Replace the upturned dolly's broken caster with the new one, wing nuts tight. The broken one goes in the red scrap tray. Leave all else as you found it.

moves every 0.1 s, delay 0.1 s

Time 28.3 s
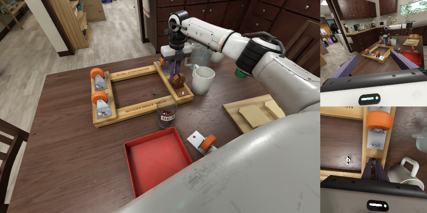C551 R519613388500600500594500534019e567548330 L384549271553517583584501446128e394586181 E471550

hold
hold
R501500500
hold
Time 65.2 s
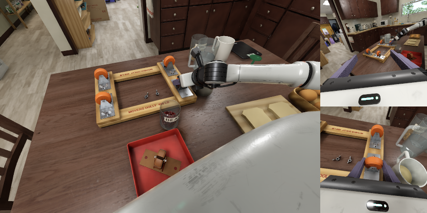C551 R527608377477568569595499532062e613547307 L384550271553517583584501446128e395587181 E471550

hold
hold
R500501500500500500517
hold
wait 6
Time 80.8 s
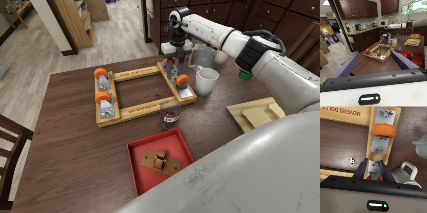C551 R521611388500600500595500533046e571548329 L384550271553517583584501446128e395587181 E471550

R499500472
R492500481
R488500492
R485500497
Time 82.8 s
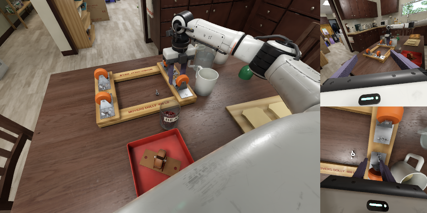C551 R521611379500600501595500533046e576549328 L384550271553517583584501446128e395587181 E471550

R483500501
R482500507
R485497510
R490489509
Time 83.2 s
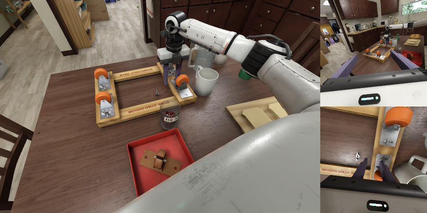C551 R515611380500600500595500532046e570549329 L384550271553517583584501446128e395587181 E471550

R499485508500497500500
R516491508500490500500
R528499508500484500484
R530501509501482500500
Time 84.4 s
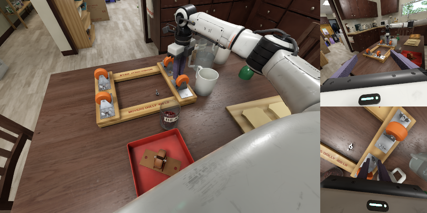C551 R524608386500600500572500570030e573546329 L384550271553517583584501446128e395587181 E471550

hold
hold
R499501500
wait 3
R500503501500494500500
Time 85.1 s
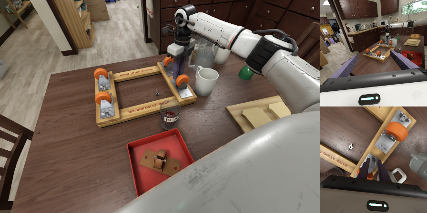C551 R524608386500600500572500570030e573546329 L384550271553517583584501446128e395587181 E471550

R500507501500489500500
R500509500500487500500
R499508500500487500500
R499508500500487500500
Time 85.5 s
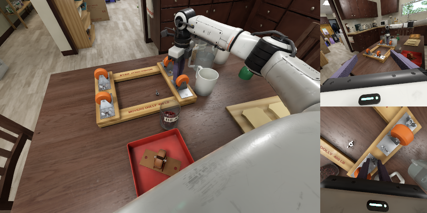C551 R524611387500600500560500580030e573547329 L384550271553517583584501446128e395587181 E471550

R499507501500488500500
R500504501500492500500
R500501500
hold
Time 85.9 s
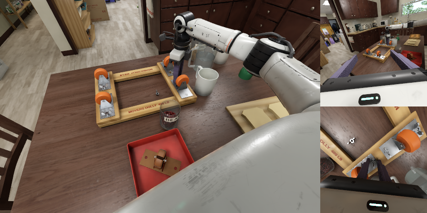C551 R524614387500600500548500588030e572548329 L384550271553517583584501446128e395587181 E471550

R500500500500500500470
hold
hold
hold
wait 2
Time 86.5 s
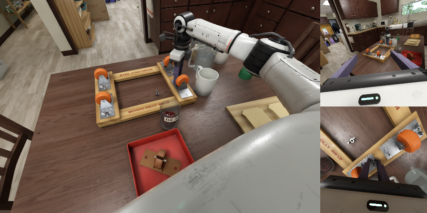C551 R524614387500600500548500588015e572548329 L384550271553517583584501446128e395587181 E471550

hold
hold
R500499500500520500500
R500499499500539500500
R500499499500545500500
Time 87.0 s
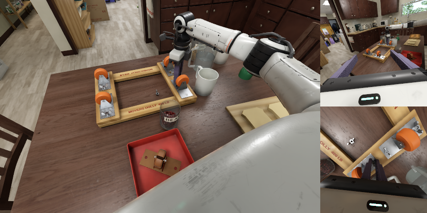C551 R524614387500600500564500577014e572548329 L384550271553517583584501446128e395587181 E471550

R500499499500545500500
R500499499500546500500
R500499499500546500500
R500499499500546500500
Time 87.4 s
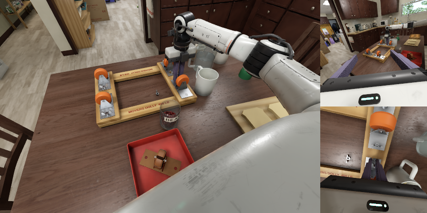C551 R524614387500600500598500519014e572549329 L384550271553517583584501446128e395587180 E471550

R500499499499546500500
R500499499499546500500
R500499499500546500500
R500499499500546500500
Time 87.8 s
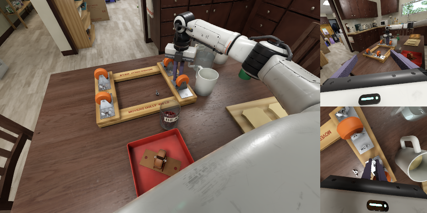C551 R524614387500600500592500460014e572550329 L384550271553517583584501446128e395587180 E471550

R501498499499546500500
R501498499499546500500
R501498499500544500500
R501498499500533499500
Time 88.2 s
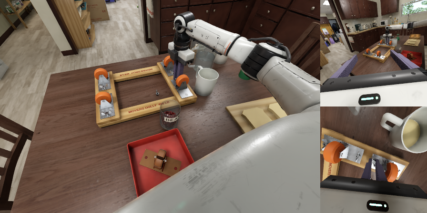C551 R524614387500600500538500407014e572551328 L384550271553517583584501446128e395586180 E471550

R501498499499520499500
R501498499499511500500
R501498499500506500500
R501498499500505500500
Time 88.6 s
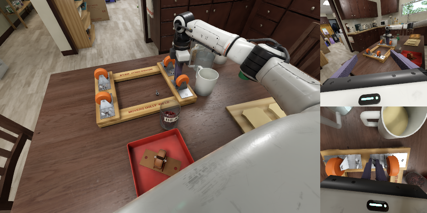C551 R524614387500600500512500401014e571551328 L384550271553517583584501446128e395587180 E471550

R501498499499505500500
R501498499499505500500
R500500500500499500500
hold
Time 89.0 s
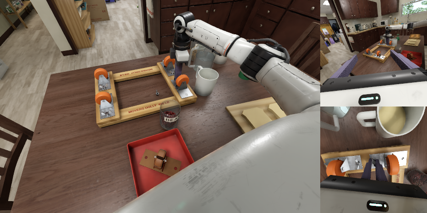C551 R524614387500600500507500400014e571552328 L384550271553517583584501446128e395586180 E471550

hold
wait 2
R500500500500500500516
hold
hold
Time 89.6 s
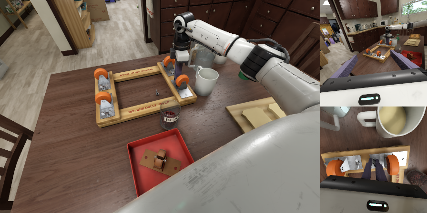C551 R524614387500600500508500400014e571552329 L384550271553517583584501446128e395587181 E471550

hold
hold
hold
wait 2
R500489499
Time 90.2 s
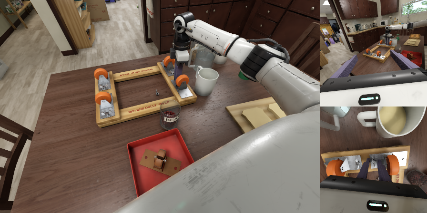C551 R524614387500600500508500400030e571552329 L384550271553517583584501446128e395587181 E471550

R498478499500498500500
R491478497500487500500
R484487494500476500500
R481494494500468500500
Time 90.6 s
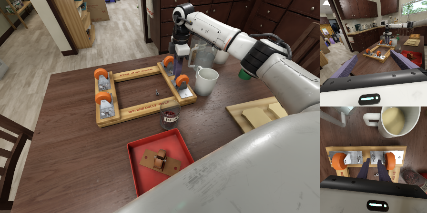C551 R520606385500600500527500404030e570548329 L384550271553517583584501446128e395587181 E471550

R482498494500465500500
R484500493500464500500
R484500493500463500500
R485499493500463500500
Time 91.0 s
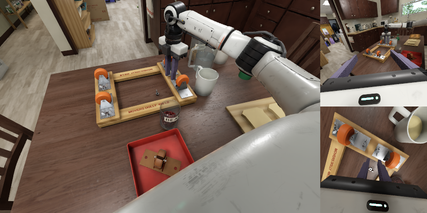C551 R513605382500600500573500431030e566548330 L384550271553517583584501446128e395587181 E471550

R486500492500463500500
R486500491500463500500
R486500491500464500500
R486500491500464500500
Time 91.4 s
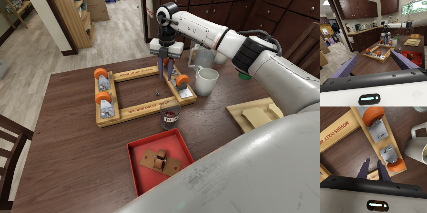C551 R507605379500600500596500474030e564547330 L384550271553517583584501446128e395587181 E471550

R487500490500465500500
R486500490500469500500
R486502490500473500500
R489508491500480500500
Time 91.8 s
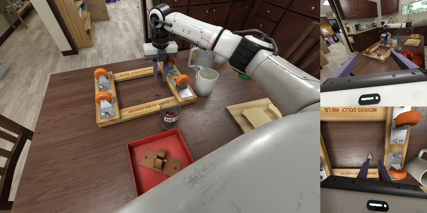C551 R501606374500600500596500527030e561547331 L384550271553517583584501446128e395587181 E471550

R492513493500486500500
R496513496500493500500
R498509499
R500506500
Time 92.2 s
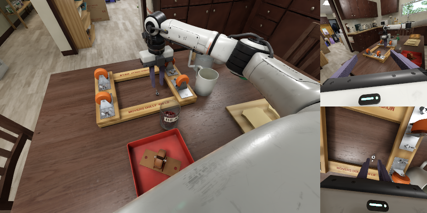C551 R498610373500600500592499540030e560549330 L384550271553517583584501446128e395587181 E471550

R500503500
hold
hold
hold
R500512500500505500500
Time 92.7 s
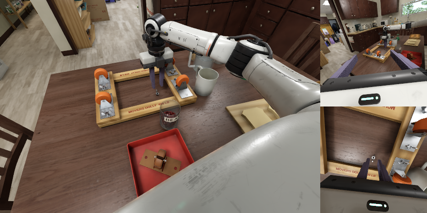C551 R498611373500600500592500539030e560549330 L384550271553517583584501446128e395587181 E471550

R500523500500510500500
R500529500500509500500
R500527501500505501500
R500521500
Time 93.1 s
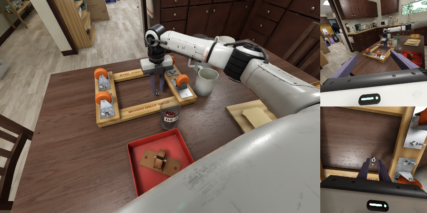C551 R498621373500600500596500529030e560553329 L384550271553517583584501446128e395587181 E471550

R500514500500501500500
hold
R500502500
hold
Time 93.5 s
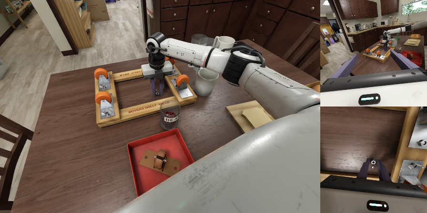C551 R498626372500600500596500528030e559556329 L384550271553517583584501446128e395587181 E471550

R500500500500500500470
hold
hold
hold
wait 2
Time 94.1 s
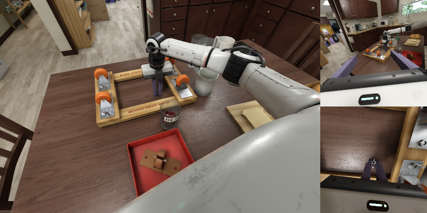C551 R498626372500600500596500528015e559556329 L384550271553517583584501446128e395587181 E471550

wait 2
R500489500
R501478499500498500500
R506469495500491500500
R512467491500483500500
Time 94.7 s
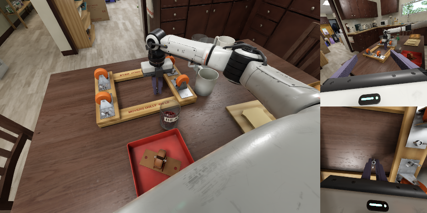C551 R499620372500600500595500530015e562553329 L384550271553517583584501446128e395587181 E471550

R516472487500474500500
R518479484499467500500
R518484485499465500500
R517486486499465500500
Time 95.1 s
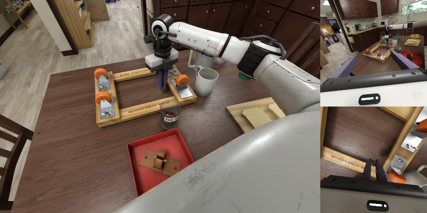C551 R505609367500600501579500561015e570549329 L384550271553517583584501446128e395587181 E471550

R517488487499465499500
R517488488500464499500
R517489490500464500500
R518489491499465500500
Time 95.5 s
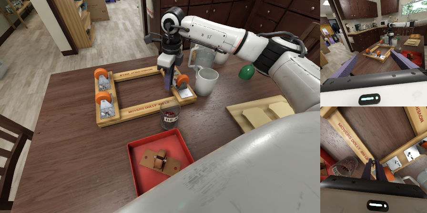C551 R512604362500600501536499593015e579546328 L384550271553517583584501446128e395587181 E471550

R520490493499465500500
R521492495500464500500
R523495499500465500500
R524497503500467499500
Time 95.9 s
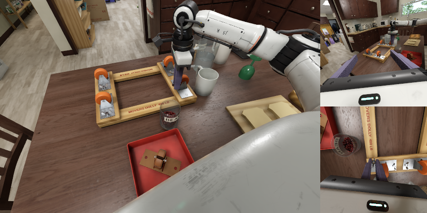C551 R522599358499600500477499597015e589544324 L384550271553517583584501446128e395587181 E471550

R524499507500470499500
R523502509500475499500
R520509508499481500500
R515514506500487500500
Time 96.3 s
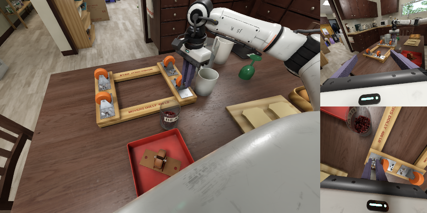C551 R531599361500600500443500582015e594543322 L384550271553517583584501446128e395587181 E471550

R508513503
R502510501500498500500
R500506500
R500503501
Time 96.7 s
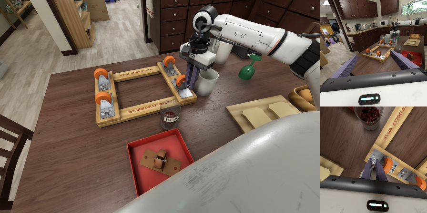C551 R535604362500600500433500574015e597544320 L384550271553517583584501446128e395587181 E471550

hold
hold
hold
R495505495
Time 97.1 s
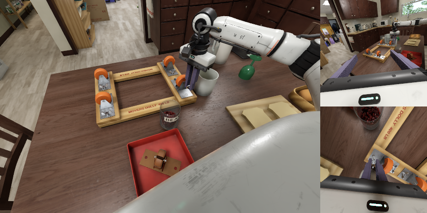C551 R535605363500600500433500574015e597544320 L384550271553517583584501446128e395587181 E471550

R492510491
R494512493
R498512498500500500500
R499511500
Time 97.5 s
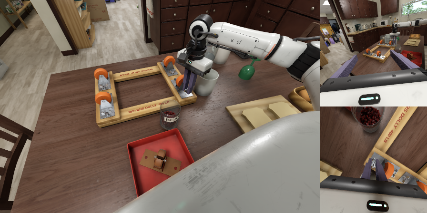C551 R533609360500600500433500574015e596546320 L384550271553517583584501446128e395587181 E471550

R500509500
R500506500
R500503500500504500500
R500502500500522500500
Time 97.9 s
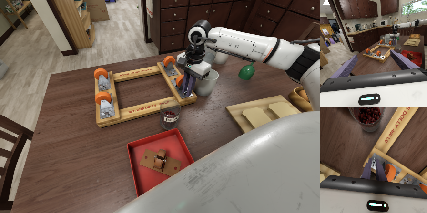C551 R533612360500600500434500575015e596547320 L384550271553517583584501446128e395587181 E471550

R500501500500541500500
R500501500500550500500
R500501500500553500500
R500501500500553500500
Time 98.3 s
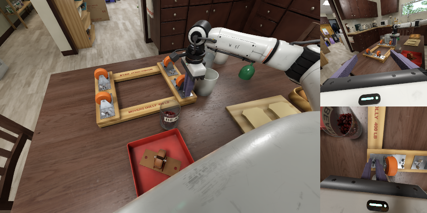C551 R533612360500600500488500599015e596548320 L384550271553517583584501446128e395587181 E471550

R500501500500553500500e500500500
R500501500500552500500
R500501500500552500500
R500501500500553500500
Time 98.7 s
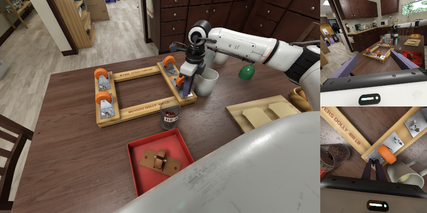C551 R533612360500600500562500579015e596548320 L384550271553517583584501446128e395587181 E471550

R500501500500549500500
R500499500500530500500
R500497500500511500500
hold
